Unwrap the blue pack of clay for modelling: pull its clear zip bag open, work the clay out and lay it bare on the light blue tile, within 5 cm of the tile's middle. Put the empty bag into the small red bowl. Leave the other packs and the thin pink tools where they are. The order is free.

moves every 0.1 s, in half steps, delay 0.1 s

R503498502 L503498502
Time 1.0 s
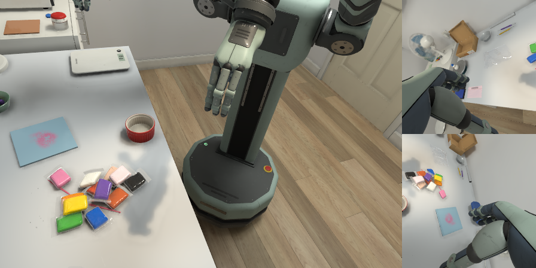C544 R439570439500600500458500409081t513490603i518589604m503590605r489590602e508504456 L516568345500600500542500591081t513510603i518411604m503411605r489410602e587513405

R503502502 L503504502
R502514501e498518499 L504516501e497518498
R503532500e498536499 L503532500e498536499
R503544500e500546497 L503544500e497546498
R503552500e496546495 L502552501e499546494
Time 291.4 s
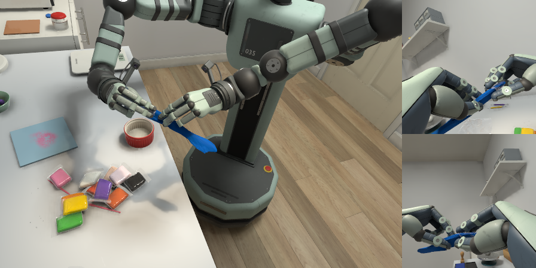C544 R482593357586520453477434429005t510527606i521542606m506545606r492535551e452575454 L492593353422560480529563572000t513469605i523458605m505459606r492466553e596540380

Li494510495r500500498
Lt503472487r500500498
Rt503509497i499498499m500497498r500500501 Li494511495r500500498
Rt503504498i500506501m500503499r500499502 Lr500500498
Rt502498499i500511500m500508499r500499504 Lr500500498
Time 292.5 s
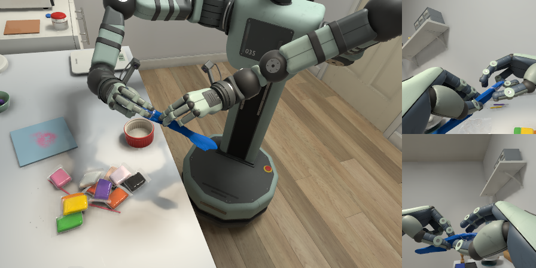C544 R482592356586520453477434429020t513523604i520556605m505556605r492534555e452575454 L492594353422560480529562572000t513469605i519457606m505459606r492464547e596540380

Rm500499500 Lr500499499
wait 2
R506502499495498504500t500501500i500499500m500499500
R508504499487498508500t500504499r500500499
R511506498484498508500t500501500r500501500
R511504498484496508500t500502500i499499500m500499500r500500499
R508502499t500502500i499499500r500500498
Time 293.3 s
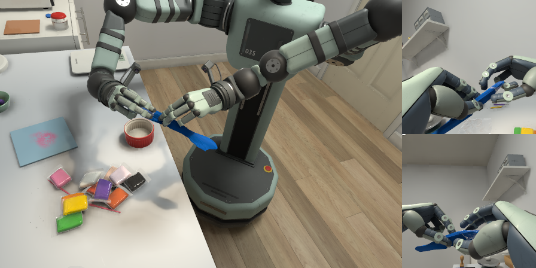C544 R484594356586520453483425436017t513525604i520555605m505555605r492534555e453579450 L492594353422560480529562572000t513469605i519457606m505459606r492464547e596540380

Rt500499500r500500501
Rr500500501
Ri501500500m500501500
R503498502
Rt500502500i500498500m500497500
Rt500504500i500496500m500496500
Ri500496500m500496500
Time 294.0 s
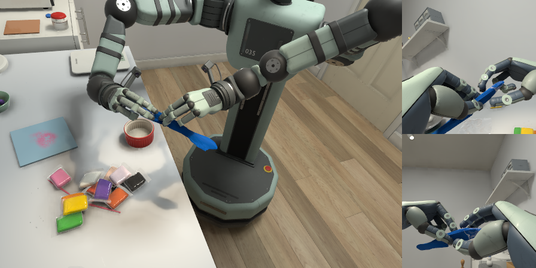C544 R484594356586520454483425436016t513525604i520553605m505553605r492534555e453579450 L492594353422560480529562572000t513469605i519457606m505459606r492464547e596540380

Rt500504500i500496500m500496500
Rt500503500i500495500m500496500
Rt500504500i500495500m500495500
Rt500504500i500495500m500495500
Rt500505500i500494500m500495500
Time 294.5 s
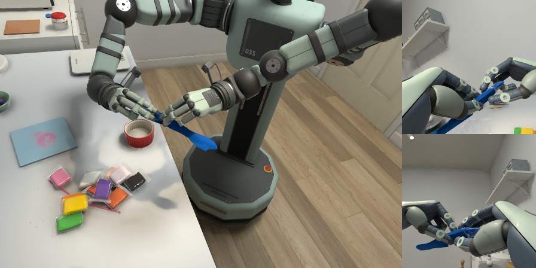C544 R484594356586520453483425436008t513528605i520548606m505548606r492534555e453579450 L492594353422560480529562572000t513469605i519457606m505459606r492464547e596540380

Rt500501499i499493499m500494499
Rt500502499i499492498m500493499
Ri499492498m500492499
Rt500505499i499495498m499496499
Rt500508499r500500499
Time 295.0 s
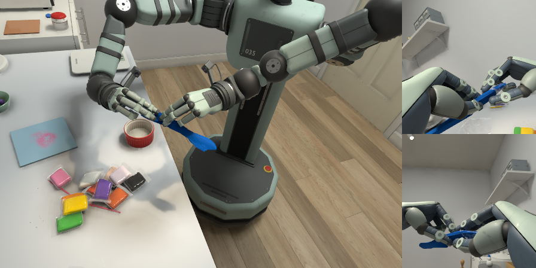C544 R484594356586520453483425436006t513524605i522543606m506543607r492534555e453579450 L492594353422560480530562572000t513469605i519458605m505459606r492464547e596540380

hold
Rt500509498
Ri498497499m500497498r500500499
Rt500509498
Ri499496499r500500499
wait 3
R502498501
R500498503
R500498503
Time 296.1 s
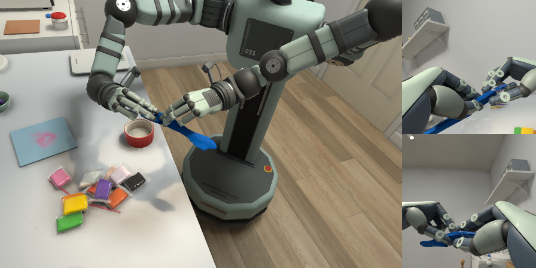C544 R483594356586520454483425436005t512525606i522543606m506543606r492534553e453579450 L492594353422560480530563572000t513469605i519458605m505459606r492464547e596540380

R500498503
R500498503
R500498503
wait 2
R500498503
R500496503
R498496503
hold
R498496503
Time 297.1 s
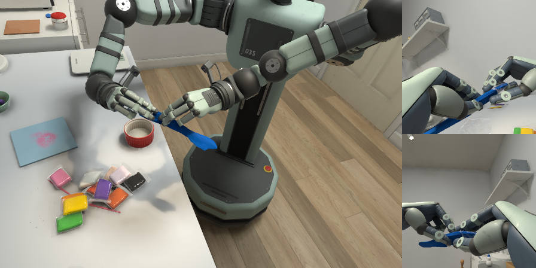C544 R483594356586520454483425436005t512525606i522543606m506543606r492534553e453579450 L492594353422560480529563572000t513469605i519458605m505459606r492464547e596540380

R498496503
hold
hold
R499496504
R496496505
hold
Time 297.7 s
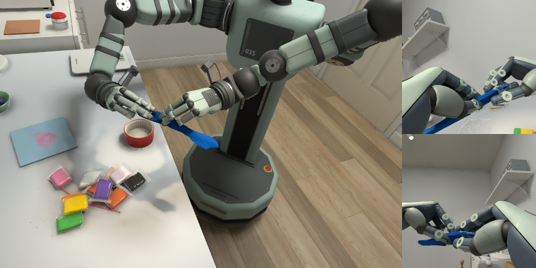C544 R482594356586520454483425436005t512525606i522543606m506543606r492534553e453579451 L492593353422559480529563572000t513468605i519458605m505459606r492464547e596540380

R498496503
R496494505
R495494504
hold
hold
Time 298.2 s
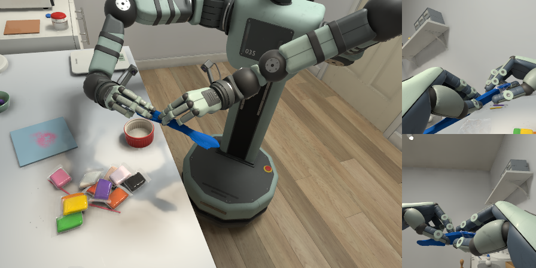C544 R482593357586520454483425436005t512525606i522543606m506543606r492534553e453579451 L491593353422559480529563572000t513467605i519458605m505459606r492464547e596540380

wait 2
R496494505
R495494504
R495494504
R495494504
hold
R496494505
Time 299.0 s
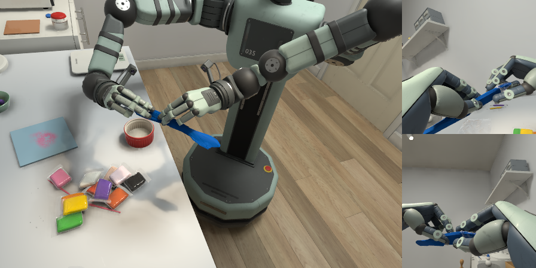C544 R481593357586520454483425436005t512525606i522543606m506543606r492534553e453579451 L491593353422559480529563572000t513467605i519458605m505459606r492464547e596540380

hold
hold
hold
R496496502
R495494504
R495494504
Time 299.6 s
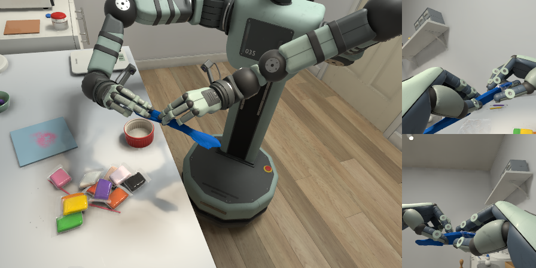C544 R481593357586520454483425436005t512526606i522543606m506543606r492534553e453579451 L491593353422559480529563572000t513467604i519458605m505460606r492464547e596540380

R495494504
R495494504
hold
R496494505
hold
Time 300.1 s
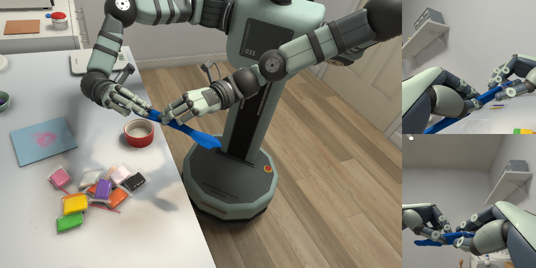C544 R480593357586520454483425436004t512526606i522542606m506543606r492534553e453580451 L491593353422559480529563572000t513467604i519458605m505460606r492464547e596540380

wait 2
R498494503
R495494504
hold
R496494505
R496494505
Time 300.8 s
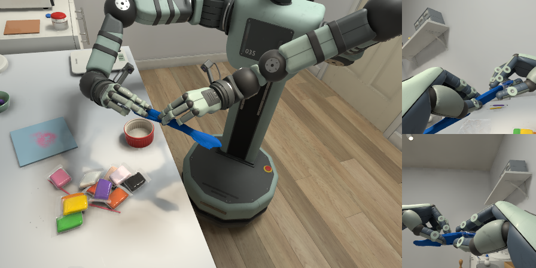C544 R479593357586520454483425436004t512526606i521542606m506543606r492534553e453580452 L491593353422559480529563572000t513467604i519458605m505460606r492464547e596540380

R495494504
hold
R498494503
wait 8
R496494505
hold
R496494505
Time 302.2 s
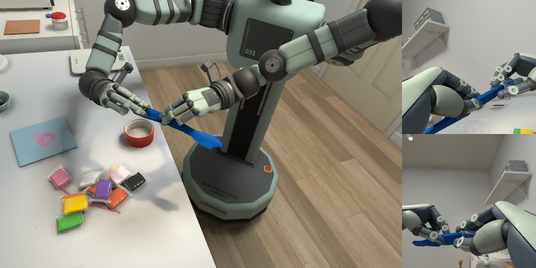C544 R479593358586520454483425436004t512526606i521542606m506543606r492534553e452580452 L491593353422559480529563572000t514466604i519458605m505460606r492464547e596540380

R496492505
R495492504
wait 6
R498494503
R496494505
hold
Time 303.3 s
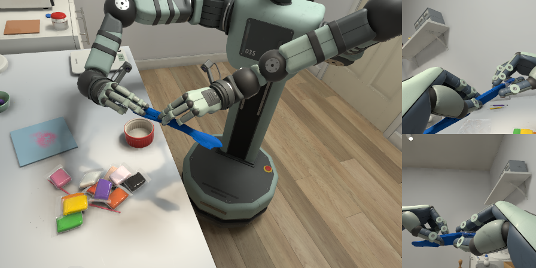C544 R478592358586520454483425436004t512526606i521542606m506543606r492534553e452580452 L491593353422559480529563572000t514466604i519458605m505460606r492464547e596540380

R495494504
hold
hold
hold
R498492503
R496492505
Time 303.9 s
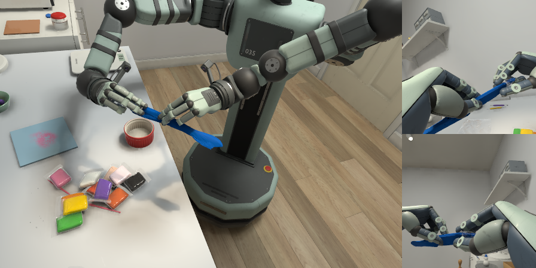C544 R477592358586520454483425436004t512526606i521542606m506543606r492534553e452580452 L491593353422559480529563572000t514466604i519458605m505460606r492464547e596540380

hold
R496494505
hold
R495494504
hold
hold
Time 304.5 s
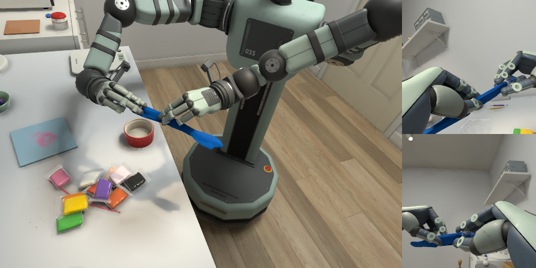C544 R477592358586520454483425436004t512526606i521542606m506543606r492534553e452580452 L491593353422559480529563572000t514466604i519458605m505460606r492464547e596540380

hold
hold
R496492505
hold
hold
R496494505
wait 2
R498494503
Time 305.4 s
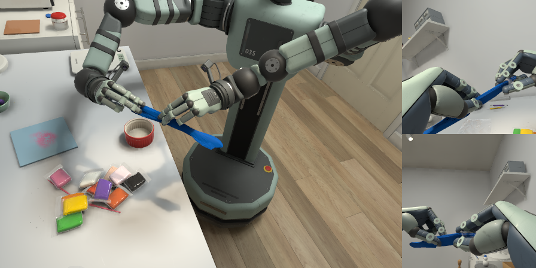C544 R476592358586520454483425436004t512526606i521542605m506543606r492534553e452580453 L491593353422559480529563572000t514466604i519458605m505460606r492464547e596540380

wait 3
R498494503
R496494505
R496494505
R496492505
R495492504
hold
hold
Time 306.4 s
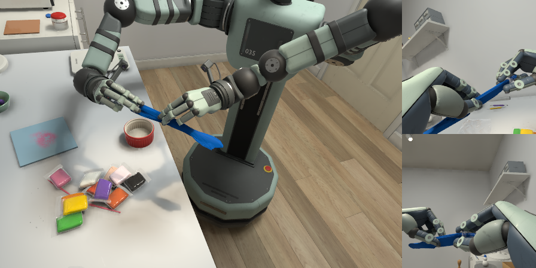C544 R475592359586520454483425436004t512526606i521542605m506543606r492534553e452580453 L491593353422559480529563572000t514466604i519458605m505460606r492464547e596540380

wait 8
R496494505
R495494506
R494492505
R494492505
hold
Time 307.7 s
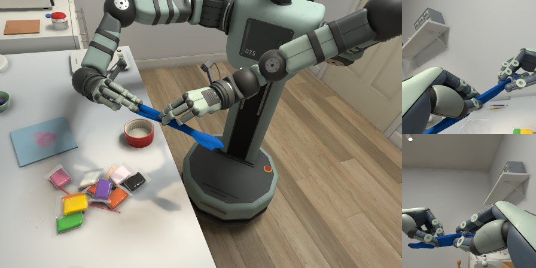C544 R474591359586520454483425436003t512526606i521542605m506543606r492534553e452580453 L491593353422559480529563572000t514467604i519458605m505460606r492464547e596540380

R498494503
hold
hold
R498494503
R495494504
R494492505
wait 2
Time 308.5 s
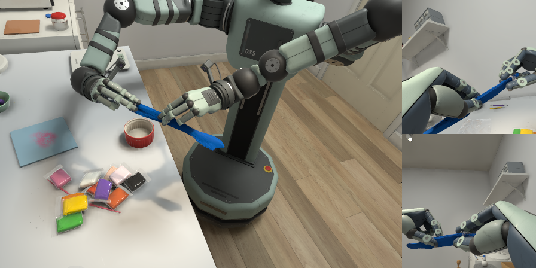C544 R474591359586520454483425436003t512526606i521542605m506543606r492534553e452580453 L491593353422559480529563572000t514467604i519458605m505460606r492464547e596540380

R498494503
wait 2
R496494505
hold
R494492505
hold
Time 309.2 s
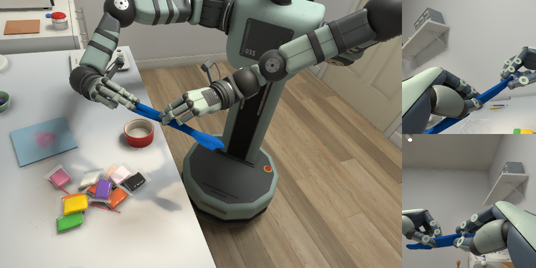C544 R473591360586520454483425436003t512526606i521541605m506543606r492534553e452580454 L491593353422559480529563572000t514467604i519458605m505460606r492464547e596540380

hold
hold
R494492505
R491490506
hold
R496494505
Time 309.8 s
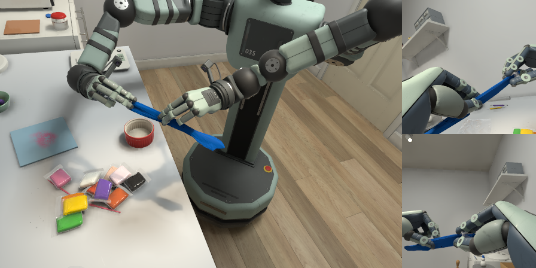C544 R472590360586520454483425436003t512526606i521541605m506543606r492534553e452580454 L491593353422559480529563572000t514467604i519457605m505460606r492464547e596540380

hold
hold
hold
R495492504
R491490506
hold
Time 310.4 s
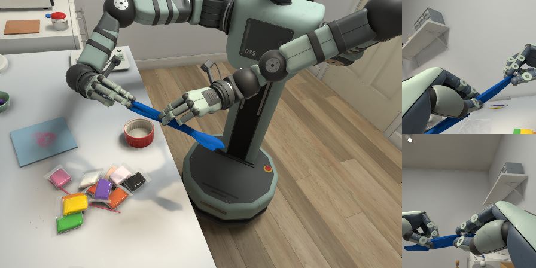C544 R471590360586520454483425436002t512527606i521540605m506543606r492534553e451581454 L491593353422559480529563572000t514467604i519457605m505460606r492464547e596540380

hold
hold
R493494503
R490492503
R493494503497500500500
hold
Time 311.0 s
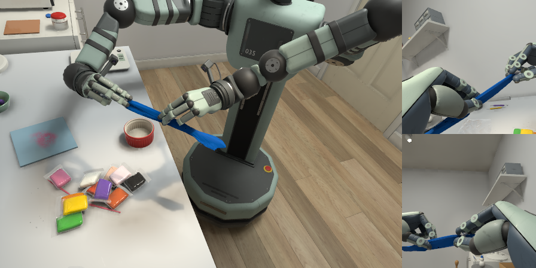C544 R469590361586520454483425436002t513527606i521540605m506543606r492534553e452582454 L491593353422559480529563572000t514467604i519457606m505460606r492464547e596540380

hold
hold
R495492504
R492492504
R493494503
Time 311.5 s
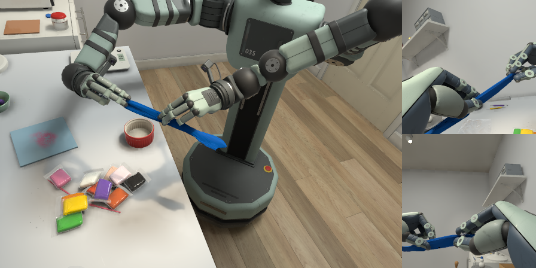C544 R468590361586520454484425436002t513527606i521540605m506543606r492534553e452582453 L491593353422559480529563572000t514467604i519457606m505460605r492464547e596540380

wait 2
R499494504
hold
R495494504
R492494504
R495494504
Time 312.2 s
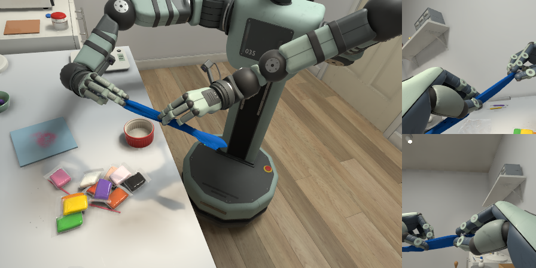C544 R467590361586520454483425436002t513527606i520540605m506543606r492534553e452583453 L491593353422559480529563572000t514467604i519457606m505460605r492464547e596540380

hold
hold
hold
R495492504
R492492504
hold
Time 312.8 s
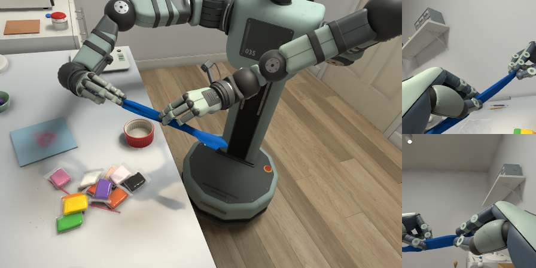C544 R466589361586520454484425436002t513527605i520539605m506544606r492534553e452583453 L491593353422559480529563572000t514467604i519457606m505460605r492464547e596540380

hold
R500494503
hold
Rm500499500
hold
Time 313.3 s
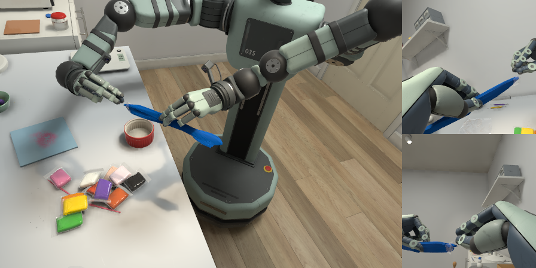C544 R465589361586520453483424437000t512531604i520539605m505540605r492534553e452584453 L492594353422560480529562572000t515466604i519458605m505460606r492464547e596540380

hold
Ri500501500m500500499
Rt501501500i500503501m500503500
Rt500495500i501510502m500510501r500500501
Rt500489500i501516501m500516501r500500502
Rt500488500i501517500m500516500
Ri500513500
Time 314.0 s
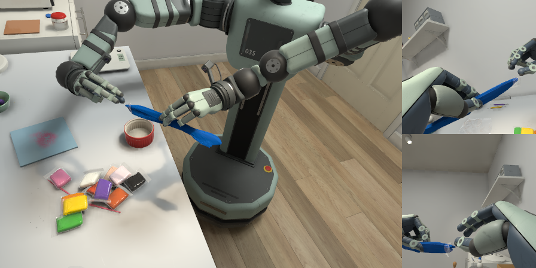C544 R465589361586520454483424437018t512523604i521553606m505555605r492534555e452584453 L492594353422560480529563572000t515466604i519458605m505460606r492464547e596540380

Ri499506500
hold
hold
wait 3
R503506510494510491500
R503514517487518483500e488522531
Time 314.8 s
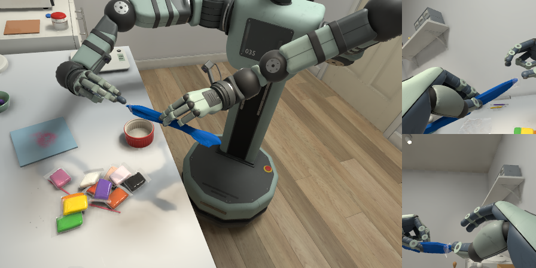C544 R465589361585517451480424439028t513519604i520559606m505560605r492534555e451584454 L492594353422560480529562572000t515466604i519458605m505460606r492464547e596540380

R502516518485520479500
R506516516487520481500
R515510503491512489500e499524509
R524506495
R528504488
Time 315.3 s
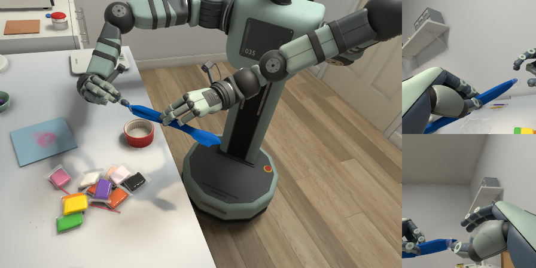C544 R467592363579501439463422450028t513519604i520559606m505560605r492534555e450590459 L492594353422560480530563572000t515466604i519458605m505460606r492464547e596540380

R531504488500500500500
R530504489
R524504490
R516502494
R508500499
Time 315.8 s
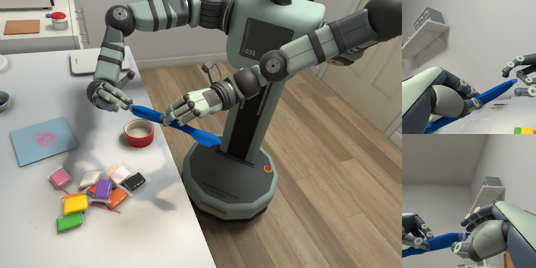C544 R473594360579501439463422450028t513519604i520559606m505560605r492534555e451590456 L492594353422560480529563572000t515466604i519458605m505460606r492464547e596540380

hold
hold
R507500500
R511502498
hold
hold
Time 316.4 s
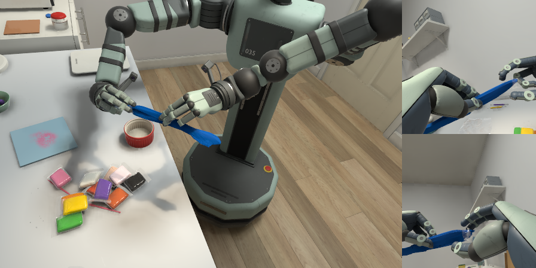C544 R474595359579501439463422450028t513519604i520559606m505560605r492534555e451590456 L492594353422560480529563572000t515466604i519458605m505460606r492464547e596540380

hold
Rt500504500i500494499m500497500
Rt500505500i500493499m500495500
Rt500505500
Rt500504500i500496500m500495500
Rt500504500m500496500
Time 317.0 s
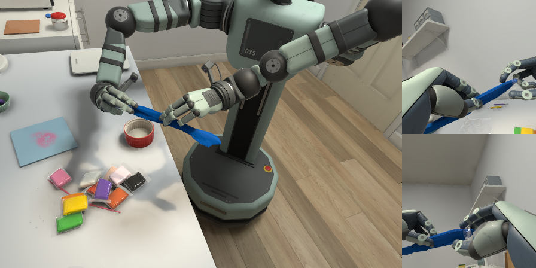C544 R474595359579501439463422450017t513524604i520553605m505555605r492534555e451590456 L492594353422560480529563572000t515466604i519458605m505460606r492464547e596540380

Rt500502500i500499500m500499500
Rt500507498i499496499m500497499r500500499
Rt499500500i499500500m499500500r500500501
Rt500504499i500498500m500498500r500500499
Rt501508498i500496499m500496499r500500498
Rt501511496i499494498m500494498
Rt501509497m500496498r500500498
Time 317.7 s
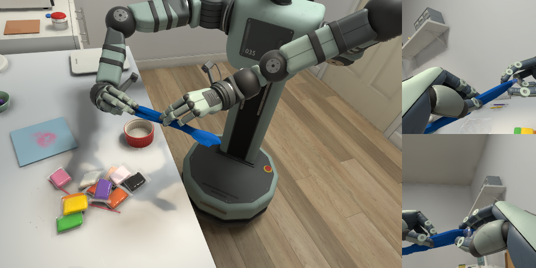C544 R474595359579501439463422450007t513530604i520550605m505549604r492534554e451590456 L492594353422560480529563572000t515466604i519458605m505460606r492464547e596540380

Rt501505499i499496499m500499500r500500498
Rt501501500i500498500m500501501r500500498
R500498503t501500500m500502501r500500498
R496498505r500501498
R494496505t500501500r500501500
R495496504t500501500r500500501
